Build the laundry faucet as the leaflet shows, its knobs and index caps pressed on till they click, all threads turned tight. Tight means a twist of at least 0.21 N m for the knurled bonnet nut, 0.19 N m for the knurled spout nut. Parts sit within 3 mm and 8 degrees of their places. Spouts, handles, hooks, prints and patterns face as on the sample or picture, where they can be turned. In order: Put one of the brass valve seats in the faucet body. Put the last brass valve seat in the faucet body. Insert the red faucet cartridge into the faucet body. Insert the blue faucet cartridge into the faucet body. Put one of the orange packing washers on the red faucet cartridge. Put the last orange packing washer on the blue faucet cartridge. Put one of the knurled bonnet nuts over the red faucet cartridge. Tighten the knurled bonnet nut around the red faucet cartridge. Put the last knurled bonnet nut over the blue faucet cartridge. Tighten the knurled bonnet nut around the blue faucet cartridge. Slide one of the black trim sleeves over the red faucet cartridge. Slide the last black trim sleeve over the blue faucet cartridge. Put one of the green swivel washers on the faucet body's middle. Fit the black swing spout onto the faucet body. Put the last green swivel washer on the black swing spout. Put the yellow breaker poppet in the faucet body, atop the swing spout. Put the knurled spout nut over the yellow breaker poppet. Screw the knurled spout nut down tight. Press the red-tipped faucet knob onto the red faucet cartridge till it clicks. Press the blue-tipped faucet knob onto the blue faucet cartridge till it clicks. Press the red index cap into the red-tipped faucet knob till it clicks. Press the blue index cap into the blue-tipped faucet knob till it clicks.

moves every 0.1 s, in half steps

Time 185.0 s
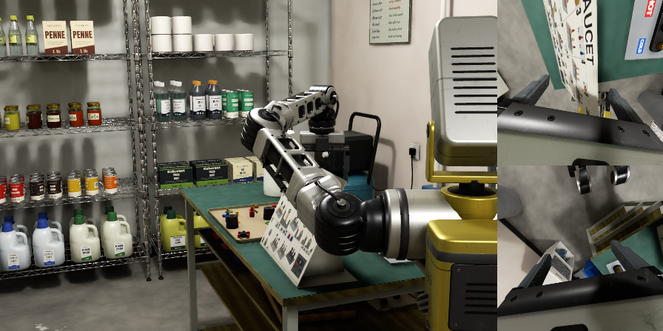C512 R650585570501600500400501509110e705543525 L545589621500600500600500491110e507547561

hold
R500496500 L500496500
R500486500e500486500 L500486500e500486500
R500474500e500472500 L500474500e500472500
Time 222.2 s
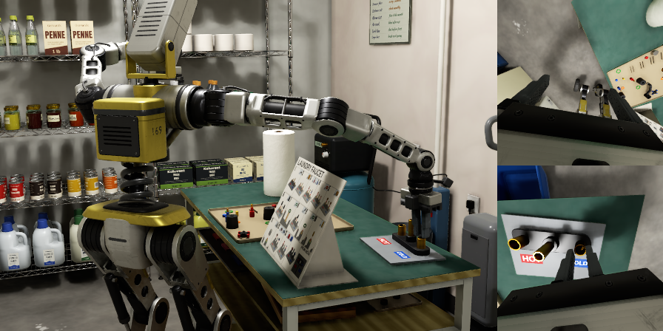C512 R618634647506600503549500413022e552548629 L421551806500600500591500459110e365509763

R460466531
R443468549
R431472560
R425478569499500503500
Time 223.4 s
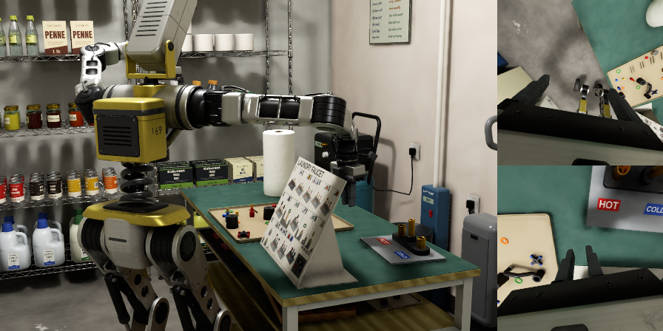C512 R571622687504600502549499413022e549544621 L421551806500600500591500459110e365509763

R421498574499500503500
R423498573
R423500573e520498567 Le500502500
R420502572499500503500e518494576
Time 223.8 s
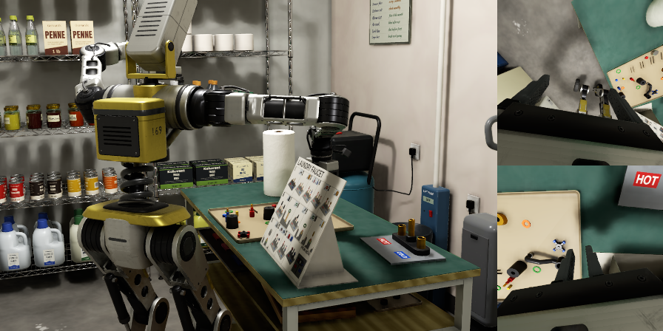C512 R554622703503600501549499413022e553545634 L421551806500600500591500459110e365509763

R423500573e513500579
R423502573e508504586
R421504574499500503500e503500594
R421504574
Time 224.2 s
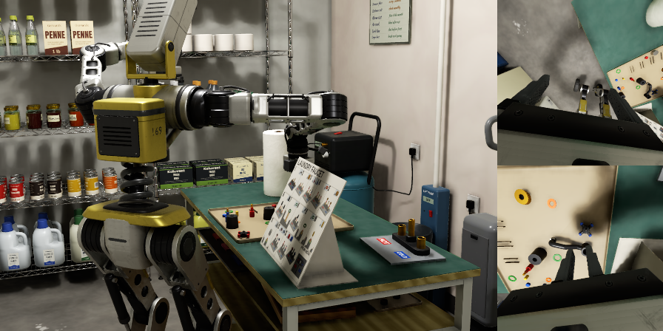C512 R536622719502600501549499413022e555545653 L421551806500600500591500459110e365509763

R423506573
R422508571501500502500
R422510571
R422514571499500503500
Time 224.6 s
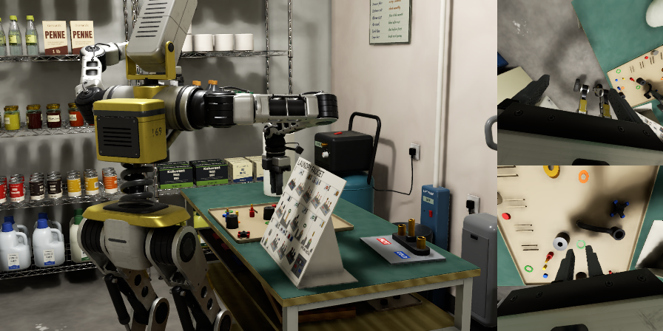C512 R518624735502600500549500413022e551547675 L421551806500600500591500459110e365509763

R423518570
R428524563e457514580
R439528554
R457532538
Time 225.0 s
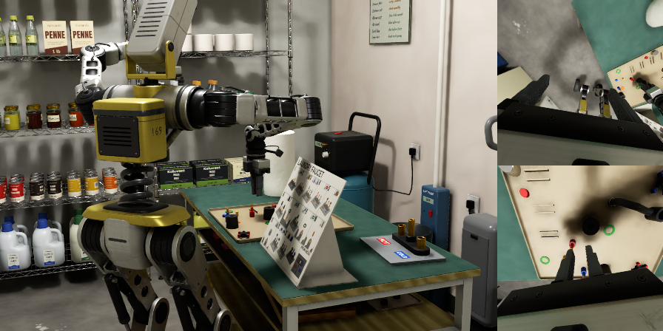C512 R502629749501600500549499413022e541551693 L421551806500600500591500459110e365509763

R476532519501500502500
R492524507
R501512502
R500504500
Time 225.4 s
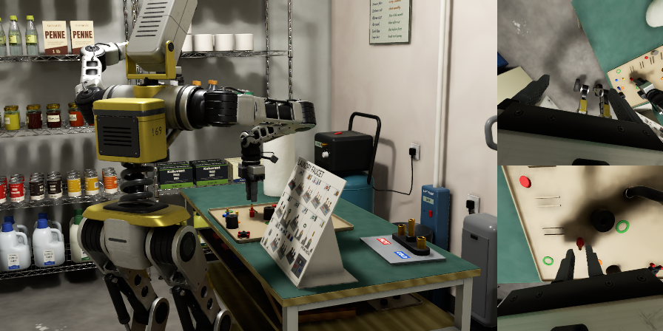C512 R499634751500600500549500413022e538554696 L421551806500600500591500459110e365509763

R500502500
R500502500
hold
hold
hold
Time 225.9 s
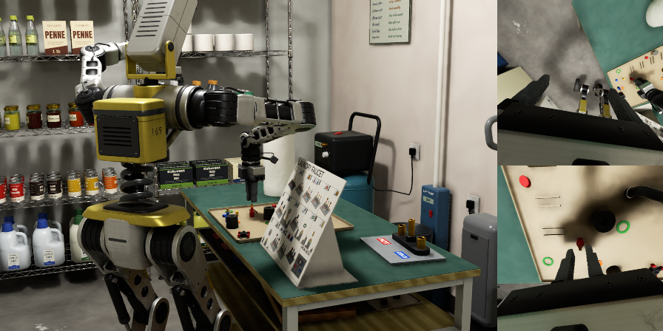C512 R499635751500600500549500413022e538555696 L421551806500600500591500459110e365509763

R500510500
R502520499
R500528500
R500530500
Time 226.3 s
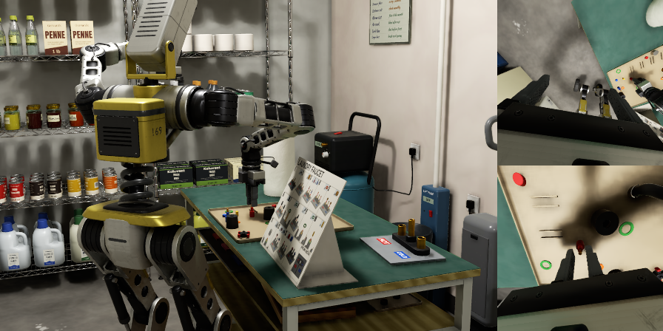C512 R499639751500600500549500413022e538557696 L421551806500600500591500459110e365509763

R500528500
R500522500
R500512500
hold
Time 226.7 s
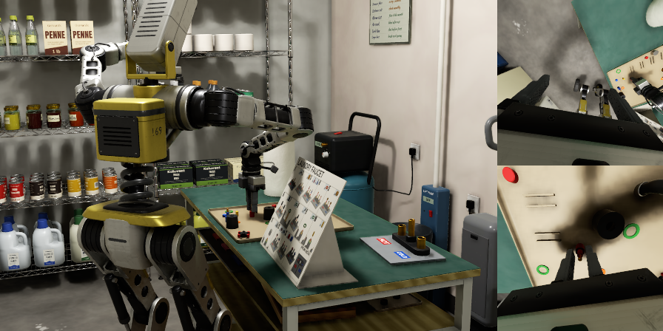C512 R499643751500600500549500413022e536559697 L421551806500600500591500459110e365509763

hold
R500500500500500500478
hold
hold
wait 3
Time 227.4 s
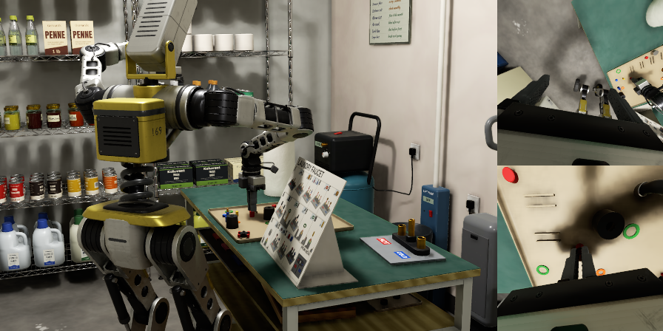C512 R499643751500600500549500413008e537559696 L421551806500600500591500459110e365509763

R500486500
R502470499
R509452495
R521440485
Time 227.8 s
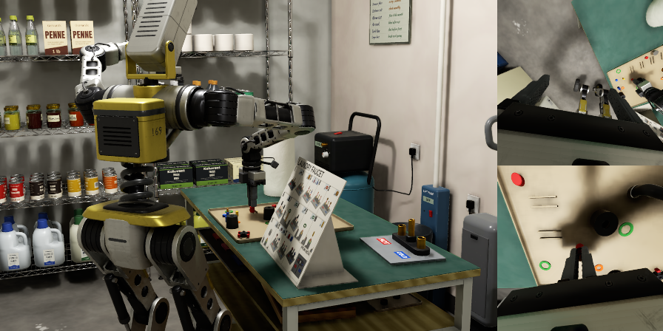C512 R500637751500600500549500413008e538556695 L421551807500600500591500459110e365509763

R542440470
R563448454
R575462447e542470427
R581472444e538472423
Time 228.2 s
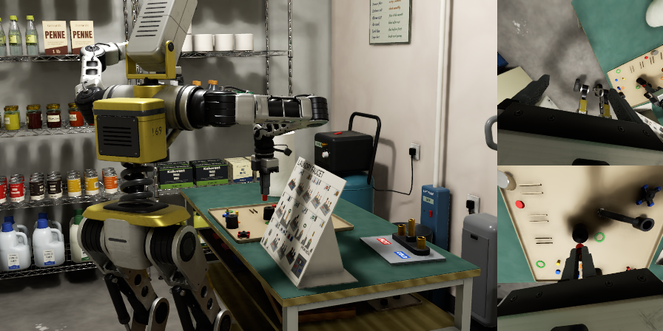C512 R513626742500600501549501413008e548549682 L421551806500600500591500459110e365509763

R584478442
R584482442
R584484442
R584486442
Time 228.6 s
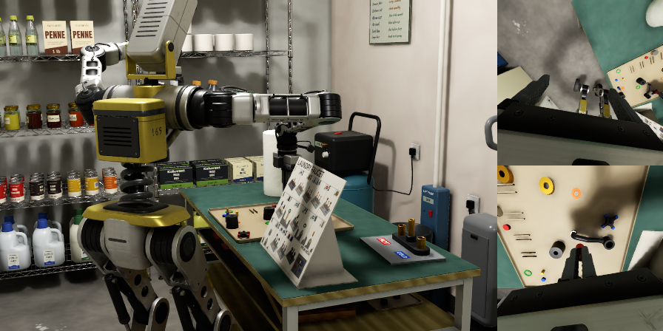C512 R532622729500600500549500413008e554546664 L421551806500600500591500459110e365509763

R586490441
R587492442
R587492442
R587494442
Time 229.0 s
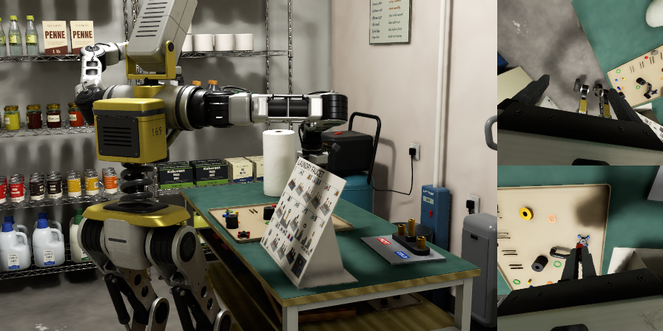C512 R551619717500600500549500413008e555545647 L421551806500600500591500459110e365509763

R587496442
R586496441
R586498441
R585500444
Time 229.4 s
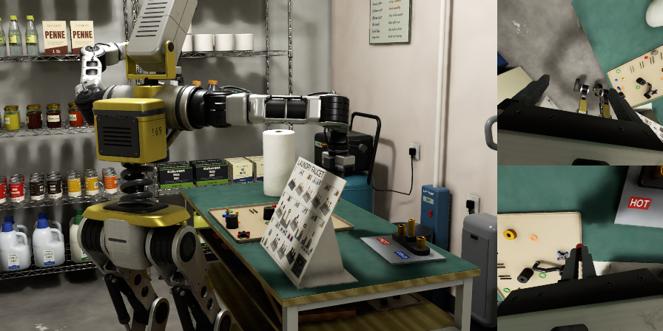C512 R570619704499600500549500413008e554545636 L421551806500600500591500459110e365509763

R587500442
R587502442
R587504442
R585506444e502498499
